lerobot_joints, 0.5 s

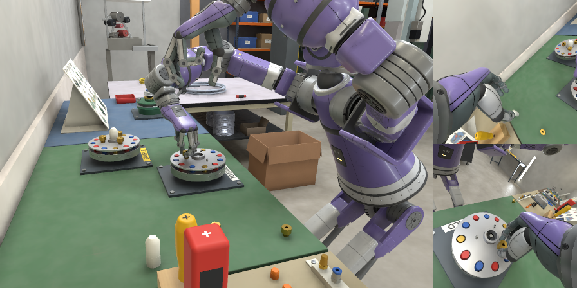R joints 148 29 -121 80 -28 70 96, 520 -69 90, 0 -1 -100, -42 91 -1, 14, tips 15 31 124, 24 61 125, 7 59 125, -10 43 56. L joints 154 45 -77 84 91 -94 30, 556 204 342, 0 0 -100, -98 19 0, 44, tips 15 -17 124, 24 -77 126, 6 -76 125, -10 -40 66. Torso joints 330. Base. Camera 702 799 436, -28 -90 -34, -96 29 2
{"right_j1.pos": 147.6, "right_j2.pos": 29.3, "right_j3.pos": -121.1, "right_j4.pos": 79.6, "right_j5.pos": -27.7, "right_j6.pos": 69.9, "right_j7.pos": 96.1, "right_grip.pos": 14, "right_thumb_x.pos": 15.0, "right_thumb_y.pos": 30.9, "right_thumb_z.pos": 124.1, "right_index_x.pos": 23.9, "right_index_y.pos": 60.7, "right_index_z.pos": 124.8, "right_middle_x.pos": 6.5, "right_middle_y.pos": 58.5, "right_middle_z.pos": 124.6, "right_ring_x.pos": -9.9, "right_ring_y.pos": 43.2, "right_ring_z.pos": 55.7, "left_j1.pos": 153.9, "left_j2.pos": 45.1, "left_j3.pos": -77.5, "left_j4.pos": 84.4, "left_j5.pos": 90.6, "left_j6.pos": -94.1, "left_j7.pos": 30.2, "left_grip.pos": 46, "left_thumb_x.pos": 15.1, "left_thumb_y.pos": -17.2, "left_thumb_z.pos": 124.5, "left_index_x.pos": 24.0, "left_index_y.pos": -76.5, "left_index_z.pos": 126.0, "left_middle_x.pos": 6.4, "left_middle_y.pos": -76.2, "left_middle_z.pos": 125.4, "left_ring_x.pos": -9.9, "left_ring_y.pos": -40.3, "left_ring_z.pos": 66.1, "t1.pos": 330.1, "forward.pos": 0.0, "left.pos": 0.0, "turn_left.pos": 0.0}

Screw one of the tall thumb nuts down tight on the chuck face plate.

{"right_j1.pos": 159.6, "right_j2.pos": 38.5, "right_j3.pos": -130.7, "right_j4.pos": 103.8, "right_j5.pos": -46.1, "right_j6.pos": 35.6, "right_j7.pos": 149.8, "right_grip.pos": 0, "right_thumb_x.pos": 18.3, "right_thumb_y.pos": 46.8, "right_thumb_z.pos": 119.1, "right_index_x.pos": 22.1, "right_index_y.pos": 51.5, "right_index_z.pos": 121.7, "right_middle_x.pos": 5.7, "right_middle_y.pos": 51.6, "right_middle_z.pos": 121.4, "right_ring_x.pos": -9.9, "right_ring_y.pos": 43.3, "right_ring_z.pos": 55.7, "left_j1.pos": 153.8, "left_j2.pos": 45.1, "left_j3.pos": -77.5, "left_j4.pos": 84.5, "left_j5.pos": 90.5, "left_j6.pos": -94.1, "left_j7.pos": 30.3, "left_grip.pos": 46, "left_thumb_x.pos": 15.1, "left_thumb_y.pos": -17.2, "left_thumb_z.pos": 124.5, "left_index_x.pos": 24.0, "left_index_y.pos": -76.5, "left_index_z.pos": 125.9, "left_middle_x.pos": 6.4, "left_middle_y.pos": -76.0, "left_middle_z.pos": 125.4, "left_ring_x.pos": -9.9, "left_ring_y.pos": -40.3, "left_ring_z.pos": 66.2, "t1.pos": 330.8, "forward.pos": -0.1, "left.pos": -0.2, "turn_left.pos": 0.0}
